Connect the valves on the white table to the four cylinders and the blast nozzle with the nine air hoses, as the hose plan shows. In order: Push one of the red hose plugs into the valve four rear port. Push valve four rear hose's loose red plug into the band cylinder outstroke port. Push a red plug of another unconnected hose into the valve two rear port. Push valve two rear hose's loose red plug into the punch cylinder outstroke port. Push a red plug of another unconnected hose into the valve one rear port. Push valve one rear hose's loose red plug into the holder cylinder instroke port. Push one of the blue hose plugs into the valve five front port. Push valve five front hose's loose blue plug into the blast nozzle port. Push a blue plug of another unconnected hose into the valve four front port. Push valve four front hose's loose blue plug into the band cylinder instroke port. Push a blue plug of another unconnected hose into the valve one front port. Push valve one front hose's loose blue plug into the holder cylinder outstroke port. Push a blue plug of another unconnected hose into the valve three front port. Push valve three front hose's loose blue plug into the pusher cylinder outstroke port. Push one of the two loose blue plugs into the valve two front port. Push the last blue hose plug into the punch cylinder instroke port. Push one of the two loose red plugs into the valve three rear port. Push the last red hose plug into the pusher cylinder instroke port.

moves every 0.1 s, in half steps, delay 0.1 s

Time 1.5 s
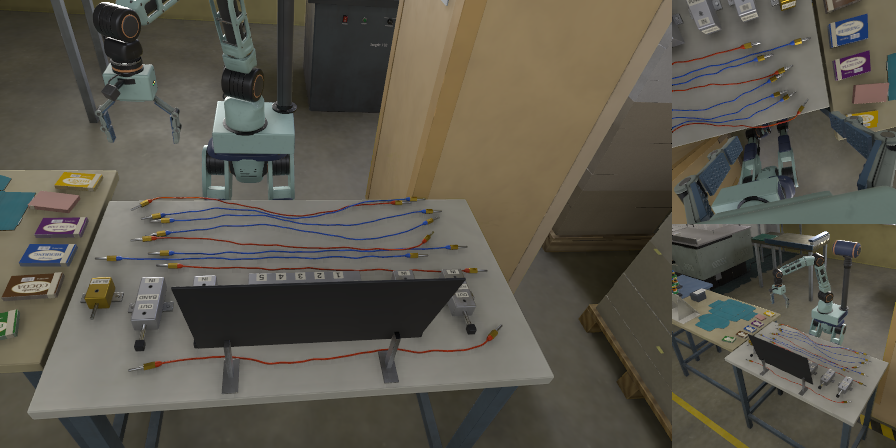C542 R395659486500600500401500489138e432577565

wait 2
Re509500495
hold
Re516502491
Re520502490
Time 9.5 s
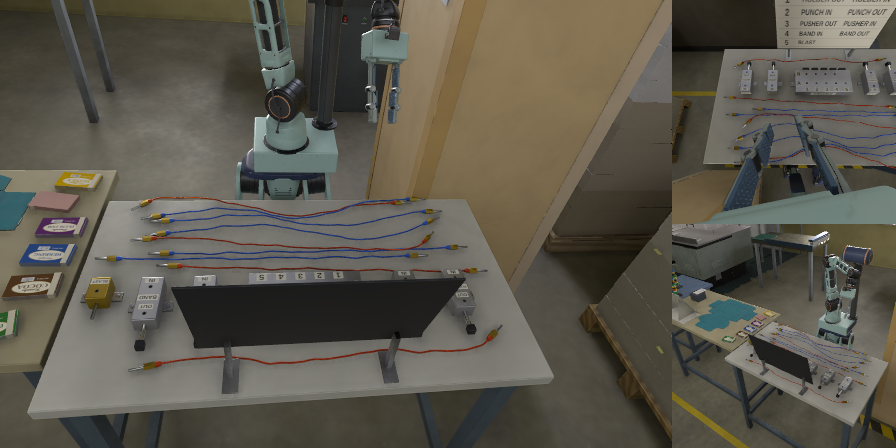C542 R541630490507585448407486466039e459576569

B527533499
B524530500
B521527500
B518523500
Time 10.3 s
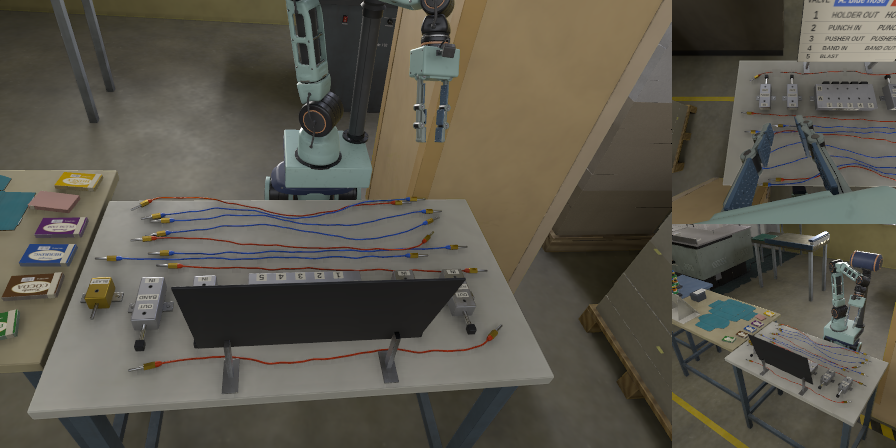C542 R566631474506585448407486466039e485576553

hold
hold
hold
R502500499501502498500
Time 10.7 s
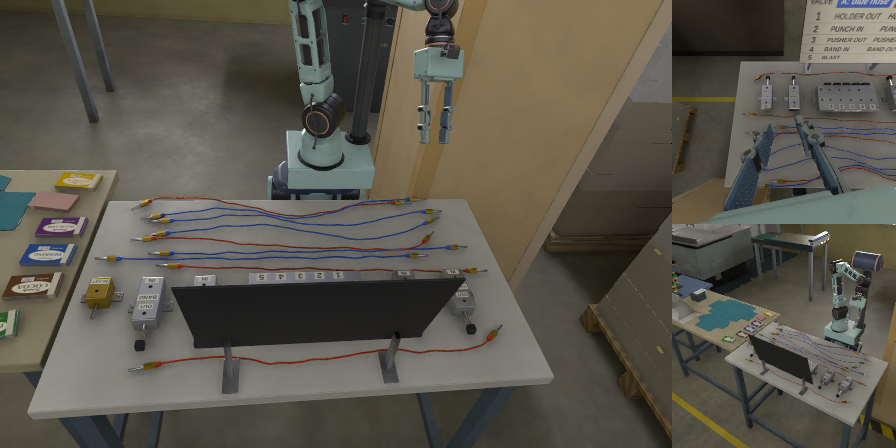C542 R567631473507585448407486466039e486576552

R505502495503506495500
R507502490505512488500
R511500487507520481500
R515500481507528475500
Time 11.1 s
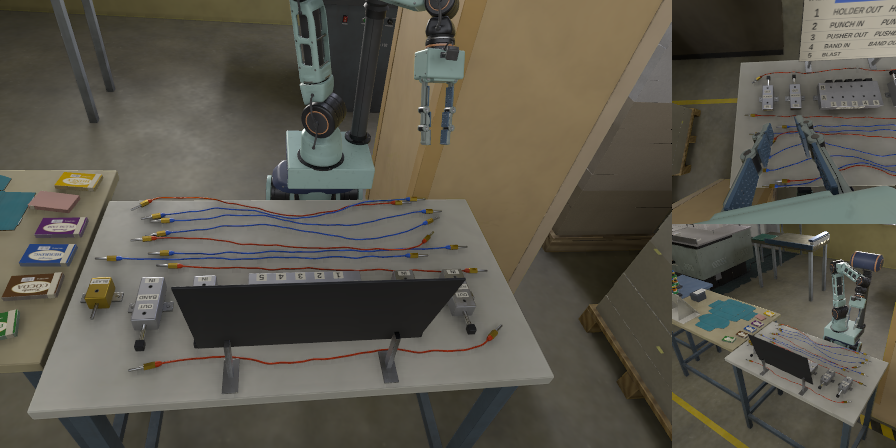C542 R568631472508586450405491470039e487576552

R520500474510534468500
R521498465512540463500
R521492457515546456500
R523488448517554449500
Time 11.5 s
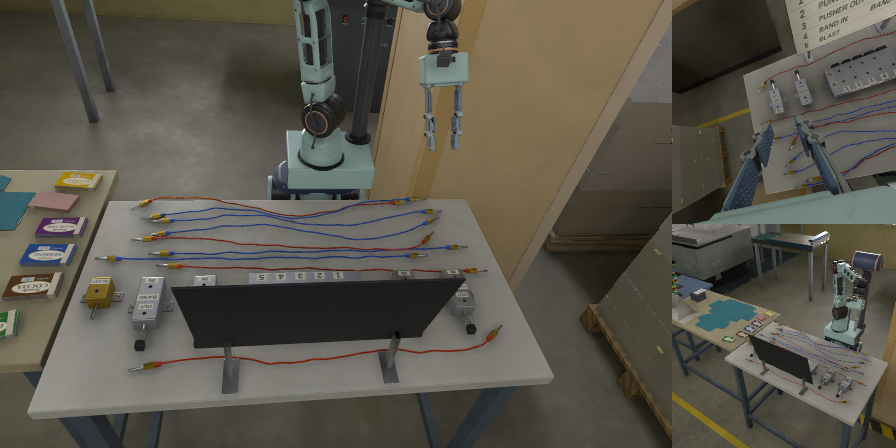C542 R572631467514587453401511491039e490575551

R521482436518562445500
R517474422520568440500
R511466407519572434500
R501466402520576432500
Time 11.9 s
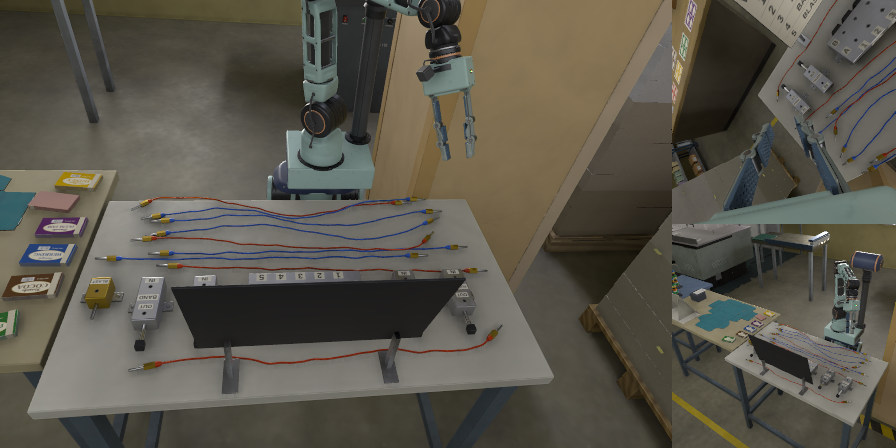C542 R577627452529584454424549542039e496574549

R492486413532578439500
R490510428544580444500
R492522434549580446500
R501524437544568456500
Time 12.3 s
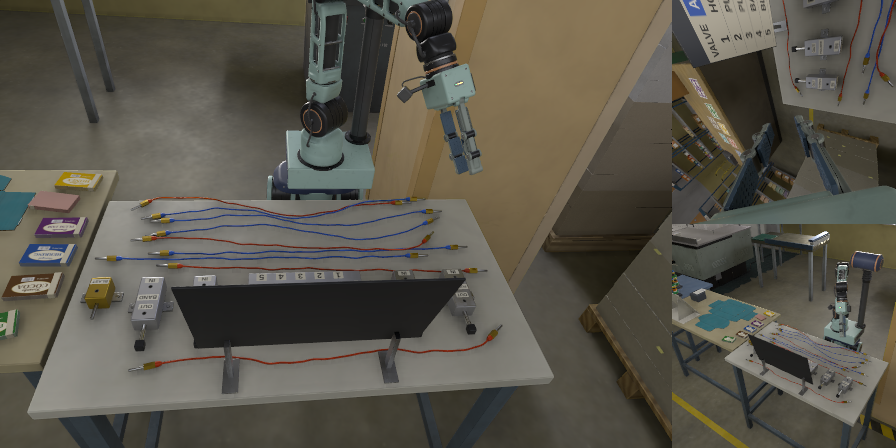C542 R576624433539579453489555583039e504574543

R535534446525530485500
R566552454510498507500
R580566461507482517500e571526421
R574574460506480515500e563534415
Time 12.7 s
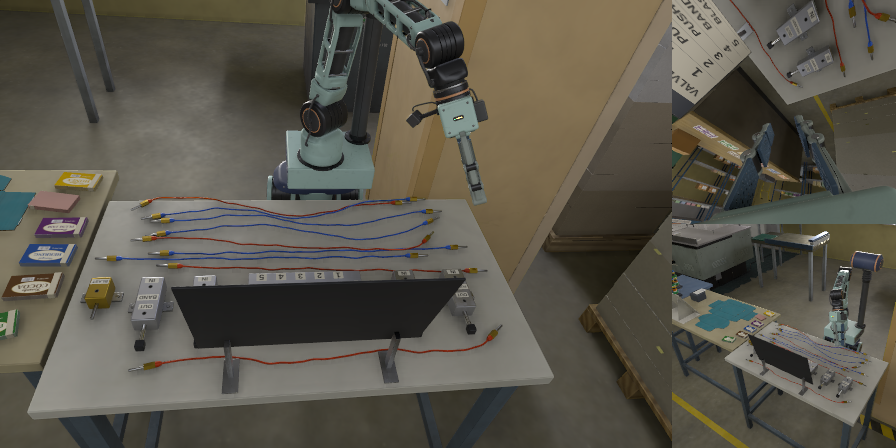C542 R582632421539583460521534592039e518576529

R568580460508480512500e557542415
R565586465511480509500e551548415
R558588469512482505500e541552418
R549588469513484502500e533556420
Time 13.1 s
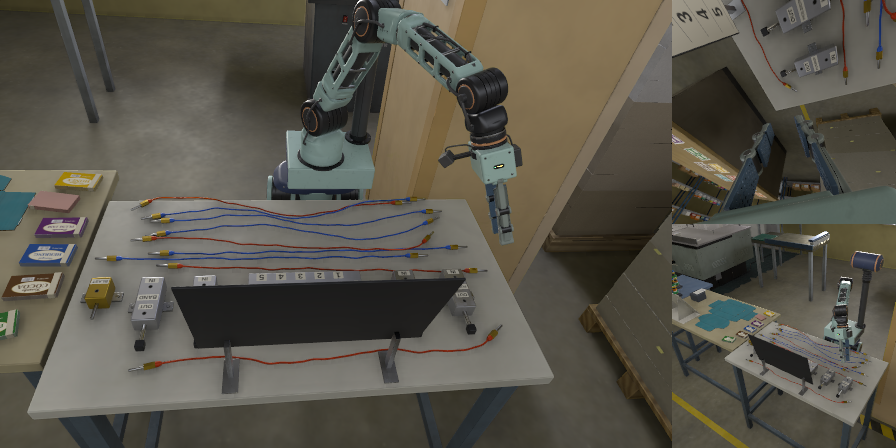C542 R597649413535589472503528596039e531586510

R542586473515484500500e526560422
R537584475513486496500e519562428
R529582477513488494500e512562434
R523576479513490494500e505562438
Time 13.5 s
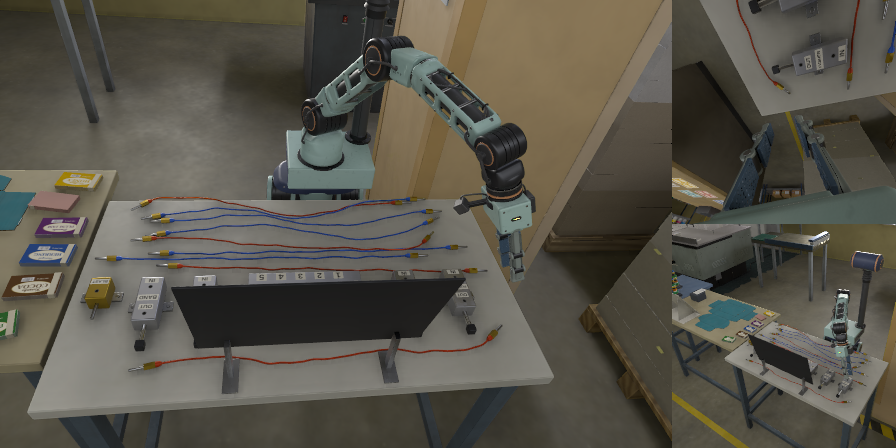C542 R607668407537592487492517598040e538599492

R517570481513492494500e503560443
R512564484512492492500e498558451
R508556485512494490500e496554457
R504550486510496491500e493548462
